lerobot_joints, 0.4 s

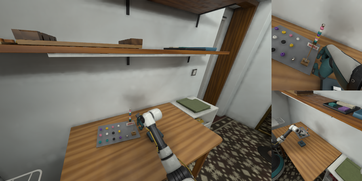R joints 30 25 94 29 -81 20, 584 -346 71, 5 25 -97, 98 -20 0, 8, tips 18 30 106, 18 64 108, 6 43 74, -10 40 66, -21 39 59. Torso joints 313. Base. Camera 105 -48 628, 80 -44 -40, -47 -88 3
{"j1.pos": 30.4, "j2.pos": 24.9, "j3.pos": 94.3, "j4.pos": 29.0, "j5.pos": -81.4, "j6.pos": 19.5, "grip.pos": 9, "thumb_x.pos": 17.5, "thumb_y.pos": 30.2, "thumb_z.pos": 106.0, "index_x.pos": 17.7, "index_y.pos": 63.6, "index_z.pos": 107.7, "middle_x.pos": 6.3, "middle_y.pos": 43.3, "middle_z.pos": 73.8, "ring_x.pos": -9.8, "ring_y.pos": 40.3, "ring_z.pos": 66.0, "little_x.pos": -21.5, "little_y.pos": 39.1, "little_z.pos": 59.2, "t1.pos": 312.7, "forward.pos": 0.0, "left.pos": 0.0, "turn_left.pos": 0.0}

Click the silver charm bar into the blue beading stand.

{"j1.pos": 30.0, "j2.pos": 20.6, "j3.pos": 92.9, "j4.pos": 24.8, "j5.pos": -79.8, "j6.pos": 18.6, "grip.pos": 8, "thumb_x.pos": 17.5, "thumb_y.pos": 30.7, "thumb_z.pos": 106.2, "index_x.pos": 17.6, "index_y.pos": 63.3, "index_z.pos": 107.9, "middle_x.pos": 6.3, "middle_y.pos": 43.4, "middle_z.pos": 74.2, "ring_x.pos": -9.8, "ring_y.pos": 40.3, "ring_z.pos": 65.4, "little_x.pos": -21.5, "little_y.pos": 39.1, "little_z.pos": 59.4, "t1.pos": 312.7, "forward.pos": 0.0, "left.pos": 0.1, "turn_left.pos": 0.0}
